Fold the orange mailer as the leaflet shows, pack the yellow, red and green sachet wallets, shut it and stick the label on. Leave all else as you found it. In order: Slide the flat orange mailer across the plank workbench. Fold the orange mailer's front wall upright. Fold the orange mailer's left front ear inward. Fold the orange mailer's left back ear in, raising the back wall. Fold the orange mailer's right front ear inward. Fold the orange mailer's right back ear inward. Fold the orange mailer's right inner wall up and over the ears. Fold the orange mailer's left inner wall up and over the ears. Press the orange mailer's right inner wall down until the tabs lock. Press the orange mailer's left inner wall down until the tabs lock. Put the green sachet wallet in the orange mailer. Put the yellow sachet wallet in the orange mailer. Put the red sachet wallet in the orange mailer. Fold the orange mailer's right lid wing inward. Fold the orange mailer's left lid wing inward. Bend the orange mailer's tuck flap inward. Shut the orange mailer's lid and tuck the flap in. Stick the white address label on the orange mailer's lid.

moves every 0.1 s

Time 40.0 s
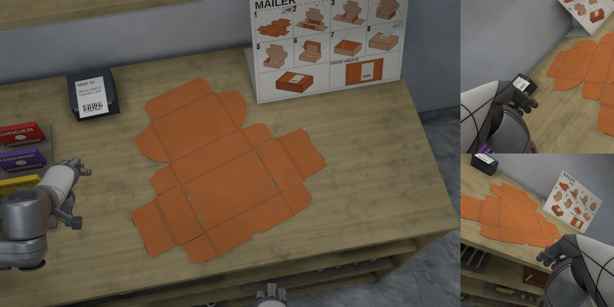C565 R512786283500600500512500599104t509490633i525612635m507613635r489613631e533780186 L408782351500600500488500401104t509510633i525388635m506387635r489387631e319740301

R499499499 L499499499
B501497501
B503490505
B505480511
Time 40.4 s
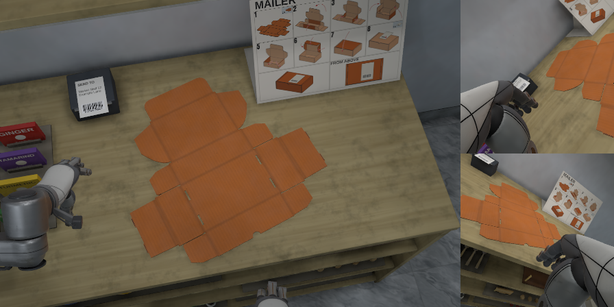C565 R512786284500600500512500599104t509490633i525612635m507613635r489613631e535780187 L408782352500600500488500401104t509510633i525388635m506387635r489387631e320740300

B508470517
B511460522
B514452526
B516445529
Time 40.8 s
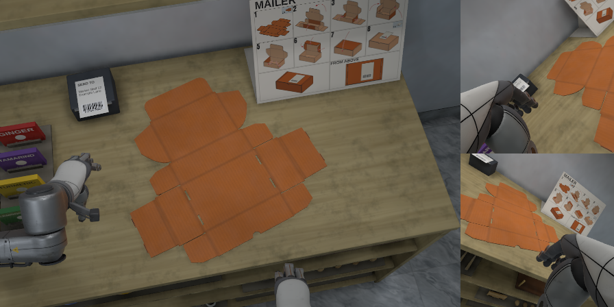C565 R522786293500600500506500600104t509490633i525612635m507613635r489613631e551780197 L414782354500600500494500400104t509510633i525388635m506387635r489387631e329740298

B518440532
B519436535
B519434536
B519434536
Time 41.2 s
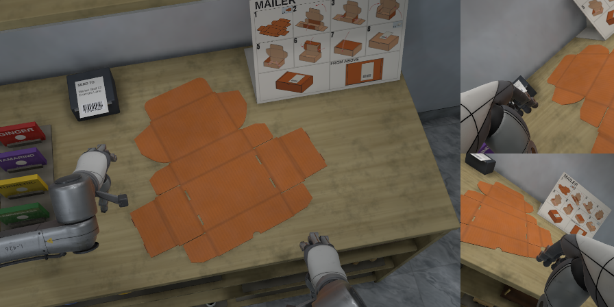C565 R538786310500600500496500600104t509490633i525612635m507613635r489613631e575780217 L425782360500600500504500400104t509510633i525388635m506387635r489387631e345740295

B519435535
B519437534
B517442531
B515448528
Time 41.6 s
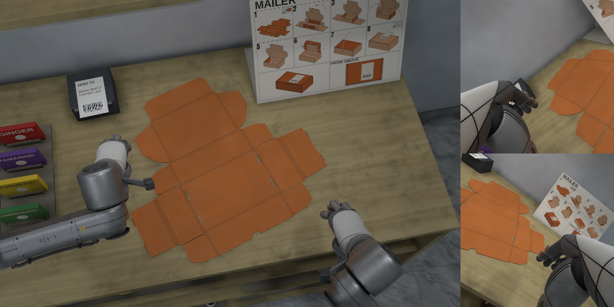C565 R552787328500600500486500599104t509490633i525612635m507613635r489613631e598780239 L434782367500600500514500401104t509510633i525388635m506387635r489387631e361740294

B512455524
B510463520
B508473515
B505484509
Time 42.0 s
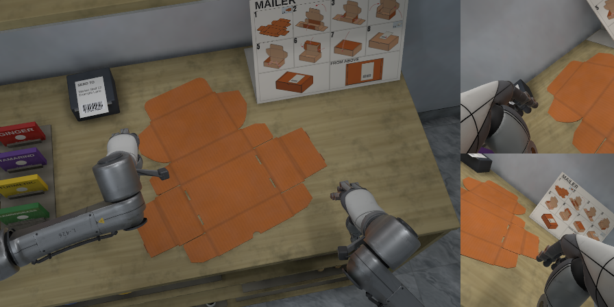C565 R560787340500600500479500598104t509490633i525612635m507613635r489613631e611780254 L440782371500600500520500402104t509510633i525388635m506387635r489387631e371740294

hold
hold
hold
hold
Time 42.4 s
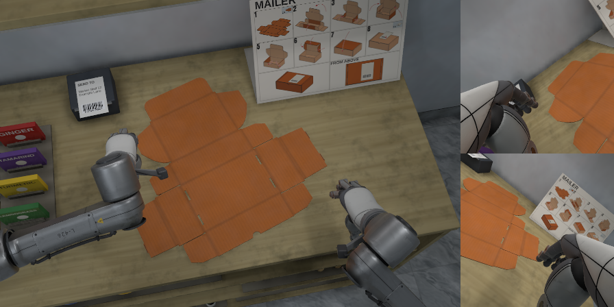C565 R559786340500600500479500598104t509490633i525612635m507613635r489613631e612780255 L439782371500600500521500402104t509510633i525388635m506387635r489387631e372740294

hold
R500500500
R496500501500499500500
R490503506499497501500 L498499498
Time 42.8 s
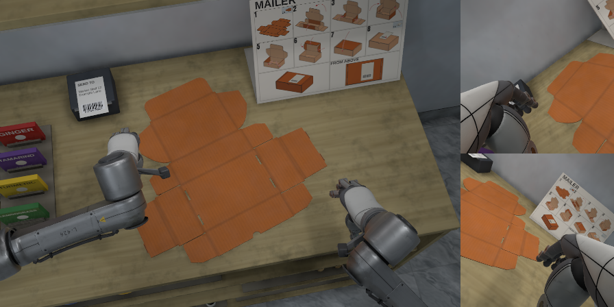C565 R559787340500600500479500598104t509490633i525612635m507613635r489613631e612780256 L440782371500600500521500402104t509510633i525388635m506387635r489387631e372740294

R482509515497494502500e496498521
R474515523496491502500e495496530
R466518529495488502500e492494538
R460521533495486503500e489492544
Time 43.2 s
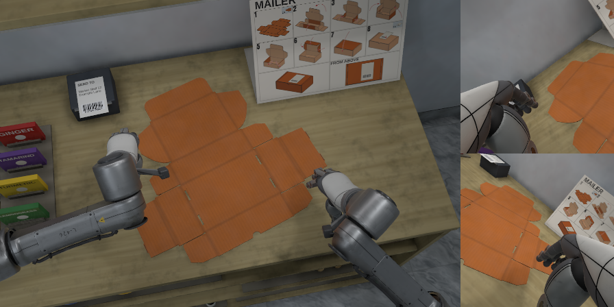C565 R549793349498600493467506594104t509490633i525612635m507613635r489613631e609779267 L440782371500600500521500402104t509510633i525388635m506387635r489387631e372740294

R457523536495485503500e486489549
R456524538494485502500e484484553
R458522540495486501500e482478555
R463520541496488501500e482473554
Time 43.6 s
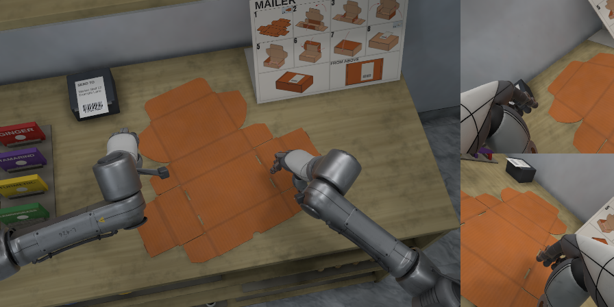C565 R530804367499598482445515582104t509490633i525612635m507613635r489613631e603772289 L440782371500600500521500402104t509510633i525388635m506387635r489387631e372740294

R471518543497490500500e481469552
R480514545498492498500e480465549
R490508546500495497500e481462544
R499501547502498497500e482461539
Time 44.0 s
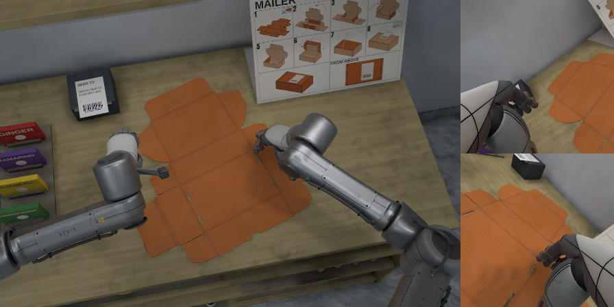C565 R523810386504597478438520576104t509490633i525612635m507613635r489613631e595757310 L440783371500600500521500402104t509510633i525388635m506387635r489387631e372740294

R507495547504500497500e484462533
R512490544505501497500e485465527
R515487539505502497500e487469521
R515485533505502497500e489473516
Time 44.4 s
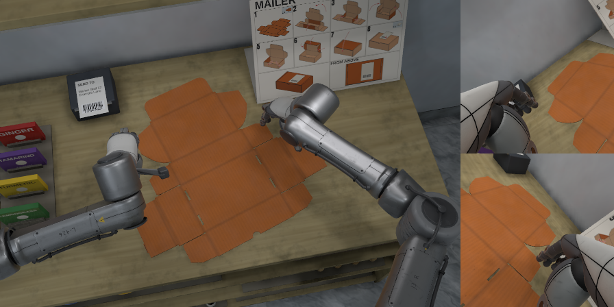C565 R528807405509598482440519577104t509490633i525612635m507613635r489613631e590742321 L440782371500600500521500402104t509510633i525388635m506387635r489387631e372740294

R513487524505502497500e491479513
R508490515
R504494506
hold
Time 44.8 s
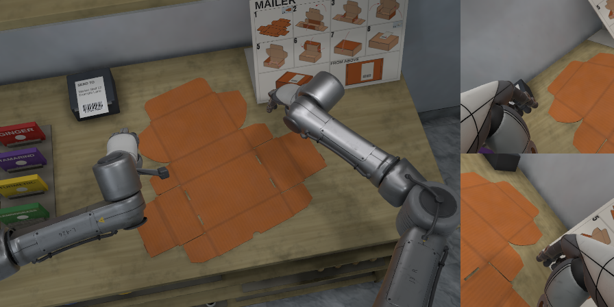C565 R531804411510598485441518579104t509490633i525612635m507613635r489613631e588736324 L440782371500600500521500402104t509510633i525388635m506387635r489387631e372740294

hold
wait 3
R499498498
R498498497
hold
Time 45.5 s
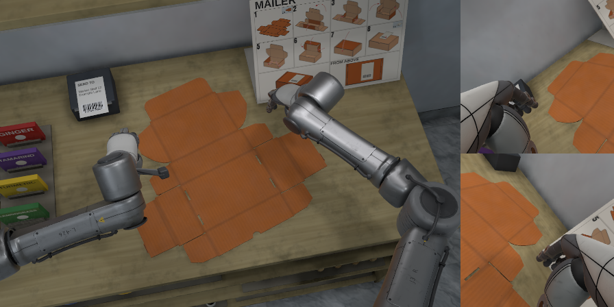C565 R531804410510598486441518579104t509490633i525612635m507613635r489613631e588736324 L440782371500600500521500402104t509510633i525388635m506387635r489387631e372740294

hold
R500498499
L500501498
L500509494498498499500e505516497
L500521488496496498500e510535492
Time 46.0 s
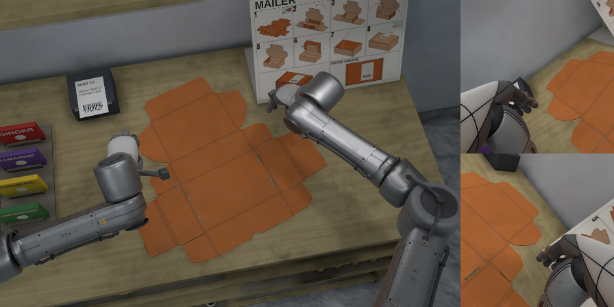C565 R531803410510598486441518579104t509490633i525612635m507613635r489613631e588736324 L440785370501600498523498403104t509510633i525388635m506387635r489387631e372742293

L499533482494494498500e515551485
L496538478492493498500e518557480
L494538476491492498500e519554477
L494531478492493498500e517542480
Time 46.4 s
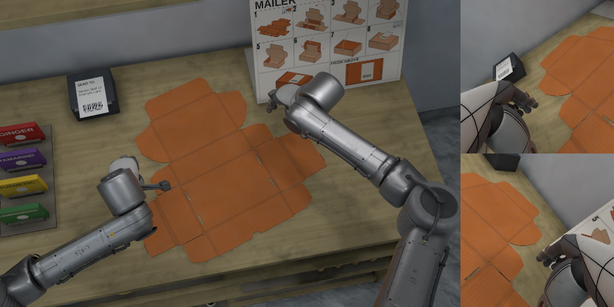C565 R531804410510598486441518579104t509490633i525612635m507613635r489613631e588736324 L439799362505599488531487406104t509510633i525388635m507387635r489387631e379764285

L495519485495495499500e511525487
Le506510495
hold
hold
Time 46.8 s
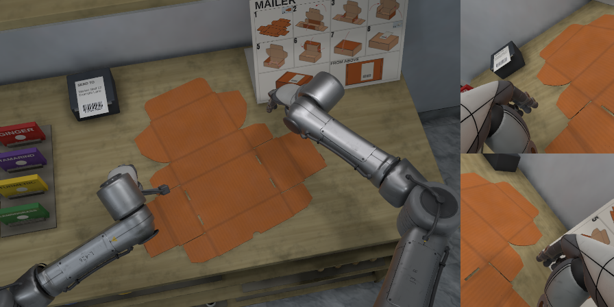C565 R531803410510598486441518579104t509490633i525612635m507613635r489613631e588736324 L438804358507598484535482408104t509510633i525388635m506387635r489387631e381771282

hold
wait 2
L499499498
L499498497
hold
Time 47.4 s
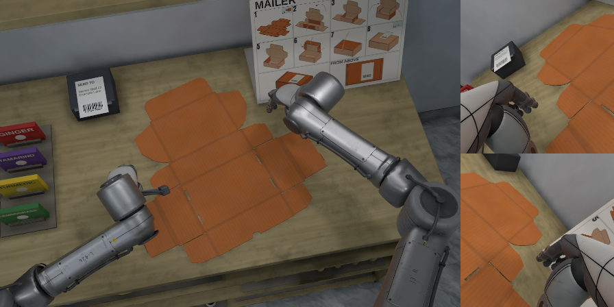C565 R531804410510598486441518579104t509490633i525612635m507613635r489613631e588736324 L438803358506598484535483408104t509510633i525388635m506387635r489387631e381771281

hold
R499500499 L499501499
R500505499t501503501i500496501m500496500r500496500 L500505499t501496501i500504501m500504500r500504500
R501510499t501507501i500493501m500493500r500493500 L500510499t501493501i500507501m500507500r500507500
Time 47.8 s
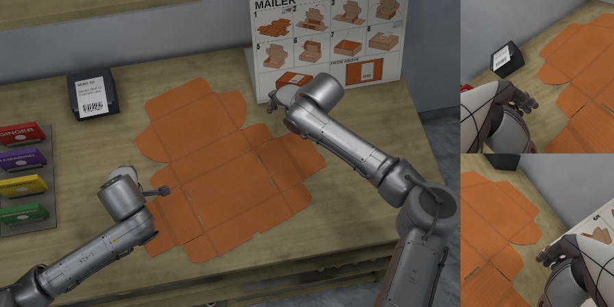C565 R531805410510598486441518579102t509491634i525609636m506610635r489611631e588736324 L438805358506598484535483408101t509508634i525390636m506390635r489389631e381771281

R501512499t502510501i500491500m500490500r500490500 L501513500t502491500i500510500m500510500r500510500
R500512499501500500500t502510500i500490499m500490500r500490500 L501513500t502490500i500510500m500511500r500510500
R501513499t502509499i500490499m500489500r500489500 L501513500t502490500i500510500m500511500r500511500
R501513500t501509500i500490500m500489500r500489500 L501513500t502490500i500510500m500511500r500511500
